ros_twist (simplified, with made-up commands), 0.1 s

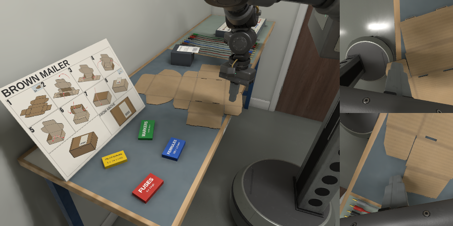R 410 -140 92, 0 -6 -100, 80 60 -3, 0. L 366 232 93, 0 5 -100, 92 -39 -2, 0. Base. Camera 339 984 566, 27 -75 -60, -94 -33 -1

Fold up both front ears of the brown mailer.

right_twist: {linear: {x: 0.003, y: 0.003, z: -0.146}, angular: {x: 0.00, y: 0.00, z: 0.00}}
right_gripper: {position: 0.000}
left_twist: {linear: {x: 0.004, y: 0.001, z: -0.147}, angular: {x: 0.05, y: 0.02, z: 0.00}}
left_gripper: {position: 0.000}
cmd_vel: {linear: {x: 0.000, y: 0.000}, angular: {z: 0.00}}
